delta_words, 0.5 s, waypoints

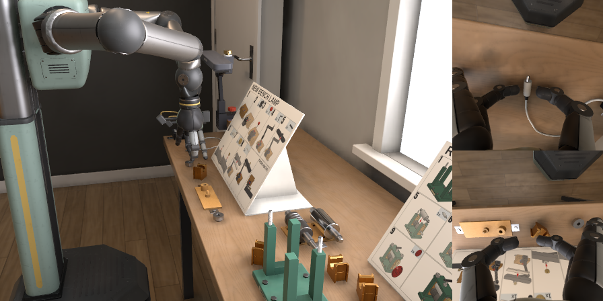R -105 466 1226, 0 100 1, -28 -1 96, 26, tips 0 -23 129, 23 98 133, 0 21 131, -23 102 129. L -126 555 1499, 0 100 -1, -31 0 95, 24, tips 0 22 129, 23 -101 131, 0 -20 131, -23 -103 129. Base. Camera 557, 0 35 94, 100 0 0

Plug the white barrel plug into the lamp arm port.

R right 0 tipaway 0 open 1t500500500i500504496m500500500r500500500 L left 1 down 2 near 1 close 1t500500500i500498498m500500500r500500500 B500500500
